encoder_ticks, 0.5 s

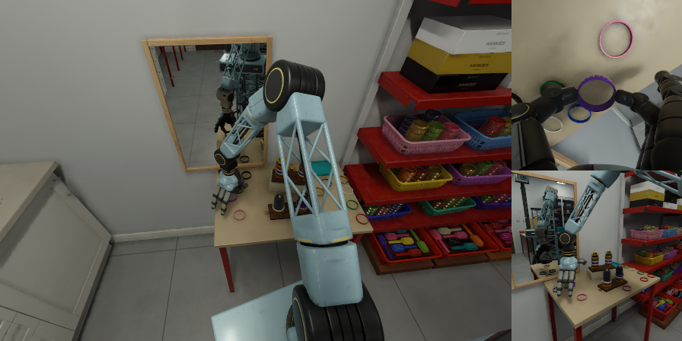R joints 14 53 24 103 -35 33 -91, 717 51 68, -1 1 -100, -54 84 1, 51, tips 0 -39 163, 30 96 176, 0 36 165, -30 97 176. Torso joints 541. Base. Camera 17 176 955, 66 -24 -71, -34 -94 0
2208,2647,2323,3216,1646,2422,1015,51,0,-39,163,30,96,176,0,36,165,-30,97,176,541,0,0,2048

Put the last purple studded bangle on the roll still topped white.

2337,2544,2361,3321,1664,2429,931,37,0,-23,157,30,94,176,0,11,155,-30,94,177,541,0,0,2048
